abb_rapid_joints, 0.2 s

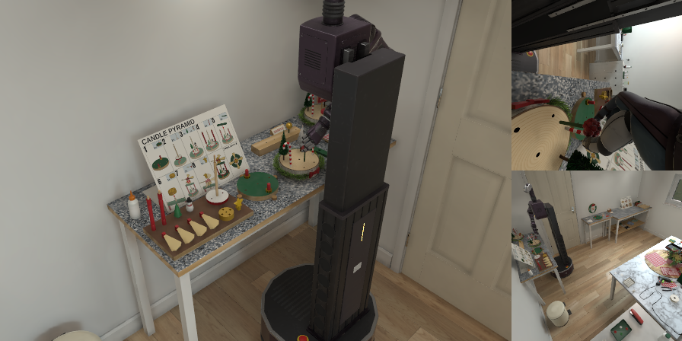R joints 15 60 -89 111 7 -2 -41, 220 -102 924, 58 28 -76, -46 89 -2, 15, tips 13 19 105, 13 57 106, 5 37 56, -8 35 49, -18 34 45. Torso joints 910. Base. Camera -874 1145 1949, 61 -55 -57, -67 -74 -1
MoveAbsJ [15.5,60.4,-89.0,111.3,6.6,-1.6,-41.5], vmax, fine, tool0;
g_MoveTo 15.2;
Set_thumb [12.7,19.4,104.6];
Set_index [13.1,57.5,105.7];
Set_middle [5.2,36.9,56.1];
Set_ring [-8.1,35.3,49.1];
Set_little [-18.2,34.1,44.8];
Set_torso [909.8];
Set_base [0.0,0.0,0.0];

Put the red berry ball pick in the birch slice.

MoveAbsJ [18.7,58.9,-93.3,108.5,6.7,0.0,-41.7], vmax, fine, tool0;
g_MoveTo 0.8;
Set_thumb [12.7,25.9,103.5];
Set_index [13.8,51.0,104.4];
Set_middle [5.1,36.9,56.0];
Set_ring [-8.2,34.5,49.7];
Set_little [-18.0,34.1,44.7];
Set_base [-0.2,-0.1,0.0];
